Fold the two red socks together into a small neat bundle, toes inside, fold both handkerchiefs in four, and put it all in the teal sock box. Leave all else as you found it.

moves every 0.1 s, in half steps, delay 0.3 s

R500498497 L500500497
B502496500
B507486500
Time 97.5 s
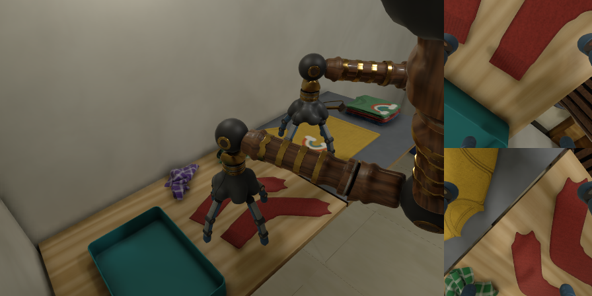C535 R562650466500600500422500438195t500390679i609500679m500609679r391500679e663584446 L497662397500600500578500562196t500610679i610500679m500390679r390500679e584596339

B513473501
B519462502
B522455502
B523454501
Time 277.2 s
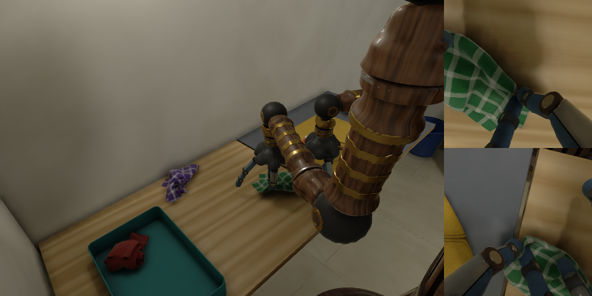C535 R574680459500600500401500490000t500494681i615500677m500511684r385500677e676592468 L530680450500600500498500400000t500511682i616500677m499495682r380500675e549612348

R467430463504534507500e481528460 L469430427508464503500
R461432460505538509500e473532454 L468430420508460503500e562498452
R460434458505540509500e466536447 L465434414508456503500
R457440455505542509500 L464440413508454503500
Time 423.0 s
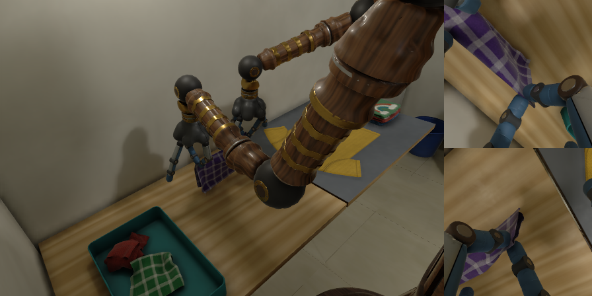C535 R513654490496600505576507436000t500474676i616500677m500493675r384500677e614552504 L464654456496600506570507429000t500523676i616500677m500506674r379500676e522604365

hold
hold
R506506494 L504504496
R509514489499500499500 L510512490497500500500
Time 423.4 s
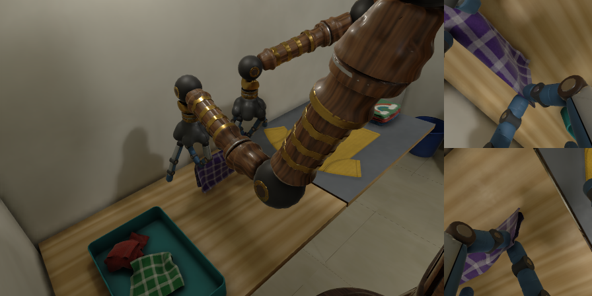C535 R513654490496600505576507436000t500474676i616500677m500493675r384500677e614552504 L464654456496600506570507429000t500523676i616500677m500506674r379500676e522604365

R516524482496500496500e496510493 L516526482494500497500
R523534475493500496500e496516490 L522536476493500496500
R527542471493500496500 L526542469493500496500
R530544468 L529542467496500496500
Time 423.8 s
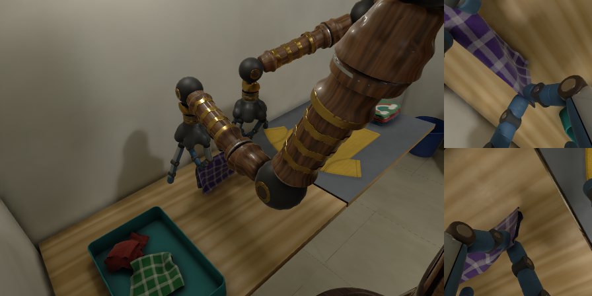C535 R514656489497600504576505436000t500474676i616500677m500493675r384500677e614553503 L466656455496600504570506429000t500523676i616500677m500506674r379500676e523604364

R532544467499500499500 L532544467
R532544464 L533542465
R532542464 L533544463
R533542463 L532542464
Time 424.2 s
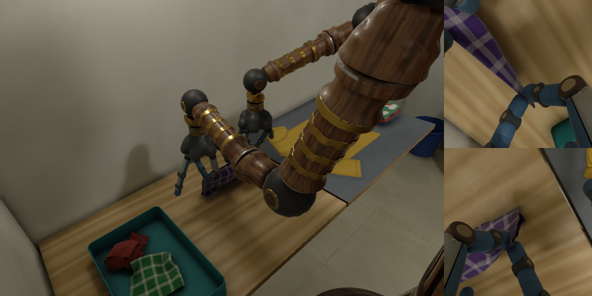C535 R520665483499600500576501436000t500474676i616500677m500493675r384500677e616557501 L471665448500600500570500429000t500523676i616500677m500506674r379500676e527606361

R532540467 L530540465
R532538467 L530536465
R530534465 L530534465
R530530468 L530532468
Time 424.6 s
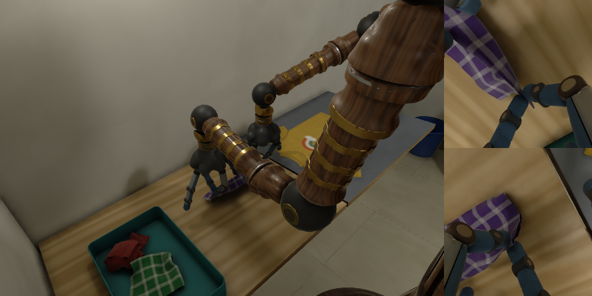C535 R527675475500600500576500436000t500474676i616500677m500493675r384500677e620563499 L478675441500600501570500429000t500523676i616500677m500506674r379500676e535609354

R527528471e506514492 L527528471
R523524475 L523524475
R519518479 L519520479
R516516482 L516516482
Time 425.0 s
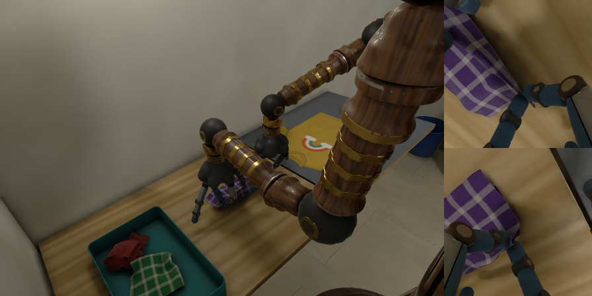C535 R533683468500600500576500436000t500474676i616500677m500493675r384500677e624568496 L484683434500600501570500429000t500523676i616500677m500506674r379500676e542611348

R512512486 L512512486
R509506489 L507506490
R506502494 L506502494
hold
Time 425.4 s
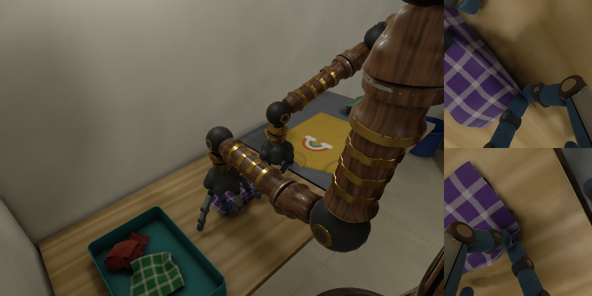C535 R537687464500600500576501436000t500474676i616500677m500493675r384500677e625570495 L488687430500600500570500429000t500523676i616500677m500506674r379500676e547612344

hold
hold
Rt500521487i502500499m500472475r497500499 Lt500480487i503500499m500527476r498500498
Rt500502496i514500493m500502496r486500492 Lt500499496i514500493m500495496r488500493
Rt500480502i517500491m500538505r483500490 Lt500522502i522500487m500457505r480500487
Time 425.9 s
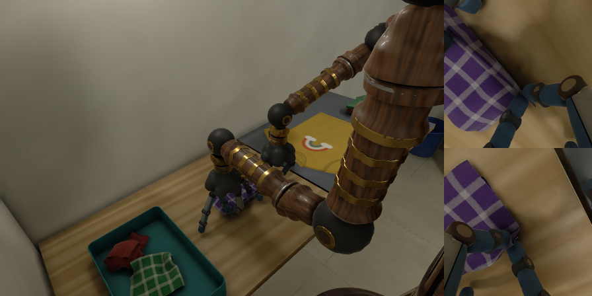C535 R538688463500600500576500436000t500474676i616500677m500493675r384500677e626571494 L489688429500600500570500429000t500523676i616500677m500506674r379500676e548612343

Rt500472503i520500487m500556505r475500483 Lt500531503i521500487m500443505r480500486
Rt500473504i515500489m500554506r481500486 Lt500528504i516500489m500449505r486500488
Rt500488501i513500490m500534500r489500491 Lt500513501i510500492m500472501
Ri508500493m500515499r495500496
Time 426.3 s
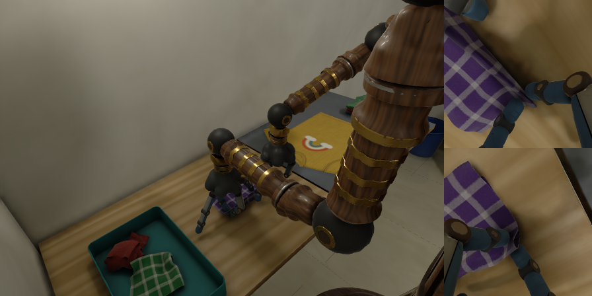C535 R537688463500600500576500436025t500464676i630500670m500509676r370500669e626571494 L489688429500600500570500429029t500534676i632500668m500486676r365500666e548612343

Li503500497
Rt500501500
hold
Li503500497
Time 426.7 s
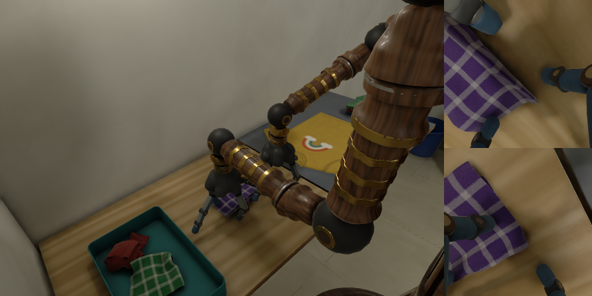C535 R537688463500600500576500436088t500446679i645500659m500553679r354500657e626571494 L489688429500600500570500429088t500554679i645500659m500447679r355500658e548612343

R503498497 L502498496
R503496497 L502496496
R503496497 L503496497
R503488497 L503488497
R503476497 L503476497
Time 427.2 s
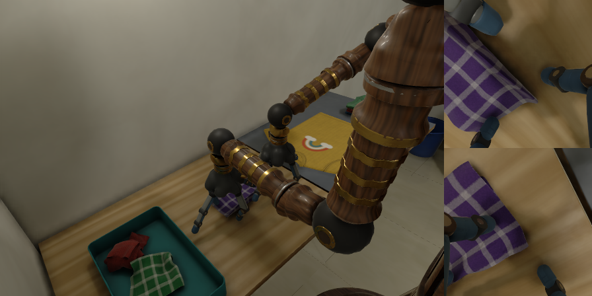C535 R538688463500600500576500436088t500446679i646500657m500554679r354500657e626571494 L489688429500600500570500429088t500554678i643500660m500446679r354500657e548612343

R503460500 L503460497
R507444504 L503446497
R518440522 L503448500
R533448546 L504464502
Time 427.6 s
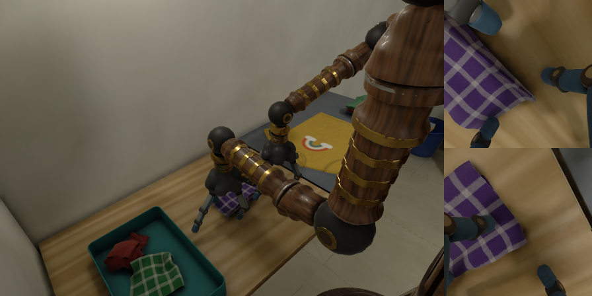C535 R538685463500600500577501436088t500446679i646500657m500554679r354500657e627570495 L489685429500600501570500429088t500554678i643500660m500446679r354500657e549612342

R544460566 L506480503
R551468579499502499500 L506490503499504499500
R549476575499508499500 L506496503499514499500
R538482557500518500500 L507498504500526500500
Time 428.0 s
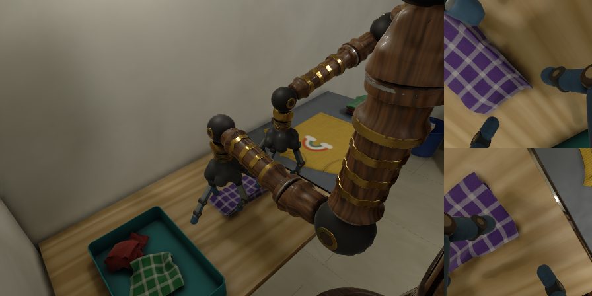C535 R542673468499600501577501436088t500447679i646500657m500554679r354500657e633564501 L490675429500600501570501429088t500554678i643500660m500446679r354500657e549612342

R526486539500526500500 L510496504500540500500
R516490526500532500500 L511496506500554500500
R512492519501536499500 L510496507500560500500
R511494514501538499500 L510496507500562500500
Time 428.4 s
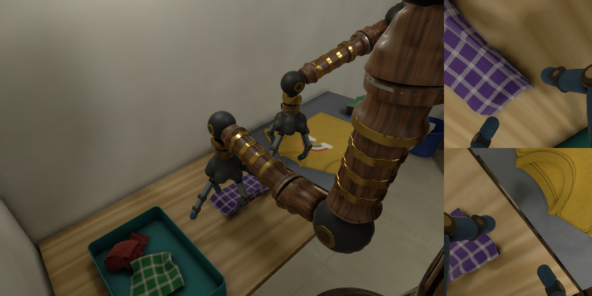C535 R551668484499600500572501431088t500447679i646500657m500554679r354500657e646558506 L491674430500600500562500422088t500554678i643500660m500446679r354500657e548612343

R511494514500538500500 L511496506500562500500
R512494516500538500500 L513496507500562500500
R512492516501538501500 L513496507501560501500
R511492514501536501500 L511496506501560501500
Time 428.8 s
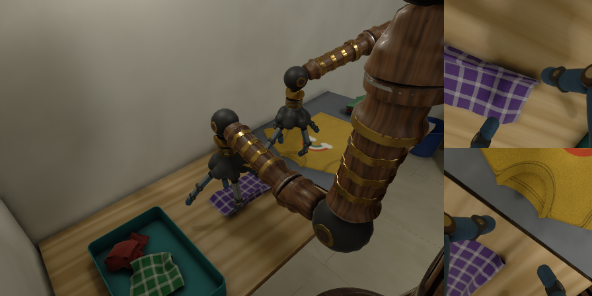C535 R555666489499600500551501414088t500447679i646500657m500554679r354500657e652560505 L493673432500600500523500403088t500554678i643500660m500446679r354500657e548612343

R511492514500536500500 L511496506500562500500
R511494514500538500500 L510496507500562500500
R510494516501536499500 L514494512500556500500
R510494516501530499500 L526492519500550500500
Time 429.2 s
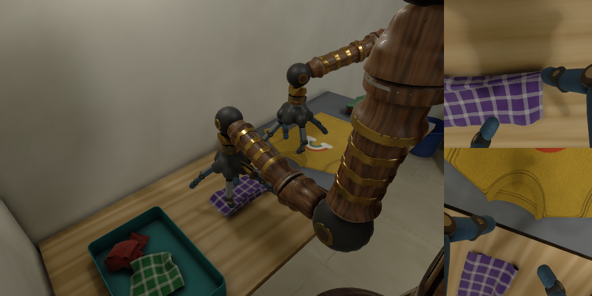C535 R557665493499600500525501403088t500447679i646500657m500554679r354500657e657564502 L496673434500600500477500403088t500554678i643500660m500446679r354500657e548612344

R508494511500524500500 L540488531500542500500
R510494510501516501500 L556482544500528500500
R507494507501510501500 L554482545500516500500
R503496503500506500500 L543488533500508500500
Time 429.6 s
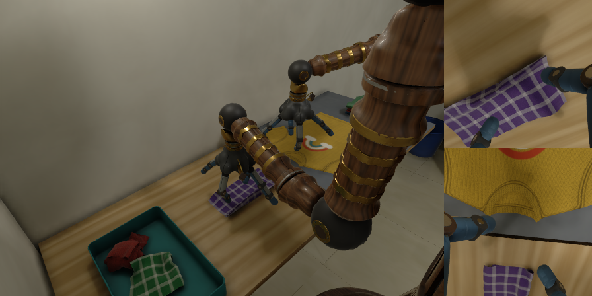C535 R559664497499600501498501400088t500447679i646500657m500554679r354500657e661567499 L500672437500600500438500422088t500554678i643500660m500446679r354500657e548612345

R501498501 L522492517501504499500
L507496504
hold
hold
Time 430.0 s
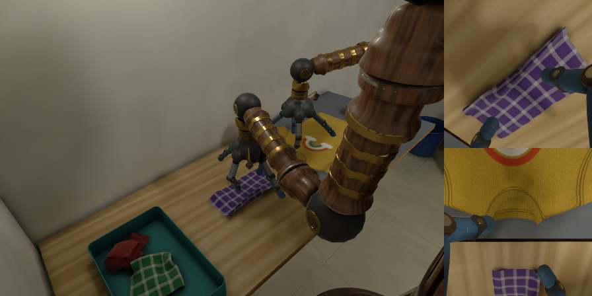C535 R561663499499600501489501401088t500447679i646500657m500554679r354500657e663568498 L510668446499600499426499432088t500554678i643500660m500446679r354500657e546612349

hold
L503508497
R500498497 L503520497500502500500
L503538500
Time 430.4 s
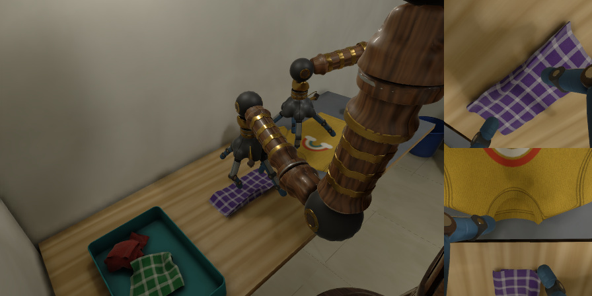C535 R561663499499600501489501401088t500447679i646500657m500554679r354500657e663568498 L511668447500600500426500433088t500554678i643500660m500446679r354500657e546611349

L504552502500504500500
L506558497
L506552494501502501500
L506542492501502501500
